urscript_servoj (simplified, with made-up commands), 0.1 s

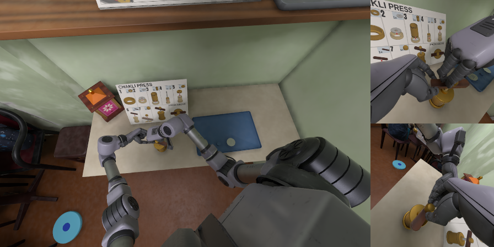R joints 1 -6 100 -159 76 132, 443 -45 173, 0 0 -100, 70 72 0, 21, tips 13 29 124, 22 65 126, 5 65 125, -11 40 60, -27 38 55. L joints 35 -4 34 -133 81 136, 487 -19 149, -62 -36 -70, -61 78 14, 6, tips 15 -32 124, 22 -62 125, 5 -45 63, -12 -43 56, -28 -40 51. Torso joints 626. Base. Camera 201 -38 913, 26 -25 -93, -68 -73 0
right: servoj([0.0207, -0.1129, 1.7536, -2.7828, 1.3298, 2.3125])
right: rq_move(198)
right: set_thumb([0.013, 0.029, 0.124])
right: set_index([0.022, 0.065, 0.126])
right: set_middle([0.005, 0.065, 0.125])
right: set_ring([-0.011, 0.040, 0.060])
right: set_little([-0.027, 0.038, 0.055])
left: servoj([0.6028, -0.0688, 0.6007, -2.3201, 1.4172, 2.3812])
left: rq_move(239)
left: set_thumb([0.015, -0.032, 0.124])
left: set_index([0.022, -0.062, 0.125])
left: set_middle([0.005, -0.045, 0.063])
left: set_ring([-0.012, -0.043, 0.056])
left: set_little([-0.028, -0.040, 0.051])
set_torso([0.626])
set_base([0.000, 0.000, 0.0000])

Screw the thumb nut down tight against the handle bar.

right: servoj([0.0614, -0.0890, 1.7007, -2.7056, 1.3818, 2.1795])
right: rq_move(196)
right: set_thumb([0.013, 0.028, 0.124])
right: set_index([0.022, 0.066, 0.126])
right: set_middle([0.005, 0.066, 0.125])
right: set_ring([-0.011, 0.040, 0.061])
right: set_little([-0.027, 0.038, 0.056])
left: servoj([0.6051, -0.0686, 0.5982, -2.3187, 1.4161, 2.3795])
left: rq_move(255)
left: set_thumb([0.022, -0.063, 0.110])
left: set_index([0.020, -0.030, 0.108])
left: set_middle([0.005, -0.044, 0.063])
left: set_little([-0.027, -0.039, 0.051])
set_base([0.000, 0.000, -0.0001])
